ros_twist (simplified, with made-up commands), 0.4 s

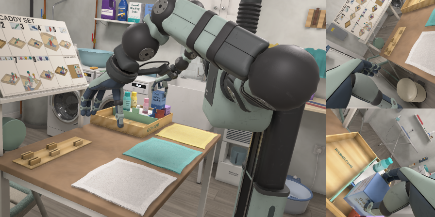R 274 -573 174, -1 -1 -100, 90 -43 0, 49, tips 13 8 105, 20 70 105, 5 70 105, -8 36 47. L 408 275 285, 0 0 -100, -76 64 0, 81, tips 13 10 103, 18 -89 104, 3 -89 105, -11 -90 102. Base. Camera 309 889 480, -4 -97 -25, -99 1 12

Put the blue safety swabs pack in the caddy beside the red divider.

right_twist: {linear: {x: -0.002, y: -0.002, z: -0.034}, angular: {x: 0.00, y: 0.00, z: 0.00}}
right_gripper: {position: 0.034}
right_thumb: {thumb_x: 0.000, thumb_y: 0.000, thumb_z: 0.000}
right_index: {index_x: 0.000, index_y: 0.000, index_z: 0.000}
right_middle: {middle_x: 0.000, middle_y: 0.000, middle_z: 0.000}
right_ring: {ring_x: 0.000, ring_y: 0.000, ring_z: 0.000}
left_twist: {linear: {x: 0.001, y: -0.001, z: 0.000}, angular: {x: 0.00, y: 0.00, z: 0.00}}
left_gripper: {position: 0.081}
left_thumb: {thumb_x: 0.000, thumb_y: 0.000, thumb_z: 0.000}
left_index: {index_x: 0.000, index_y: 0.000, index_z: 0.000}
left_middle: {middle_x: 0.000, middle_y: 0.000, middle_z: 0.000}
left_ring: {ring_x: 0.000, ring_y: 0.000, ring_z: 0.000}
cmd_vel: {linear: {x: 0.000, y: 0.000}, angular: {z: 0.000}}
